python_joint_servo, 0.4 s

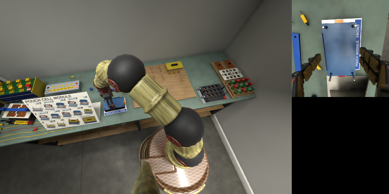R joints -46 25 35 83 0 37 -51, 446 427 96, 0 0 -100, -99 -12 0, 103. Torso joints 271. Camera 40 193 942, 45 -5 -89, -9 -100 1
arm.servo_j([-0.798, 0.430, 0.612, 1.454, 0.002, 0.638, -0.892])
arm.gripper.move(0.103)
torso.move(0.271)

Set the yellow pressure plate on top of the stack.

arm.servo_j([-0.724, 0.338, 0.582, 1.500, 0.003, 0.713, -0.967])
arm.gripper.move(0.062)
